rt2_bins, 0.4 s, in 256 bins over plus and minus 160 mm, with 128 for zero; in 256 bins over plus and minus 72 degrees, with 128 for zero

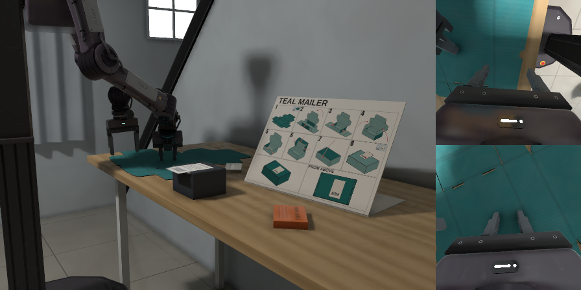R 417 -28 18, 20 53 -83, 94 -35 1, 40. L 258 9 54, 5 0 -100, -100 0 -5, 85. Base. Camera -145 -1470 329, 47 87 -17, 88 -48 0

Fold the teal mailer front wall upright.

0 128 128 128 128 128 128 163 128 128 107 128 128 128 58 128 128 128
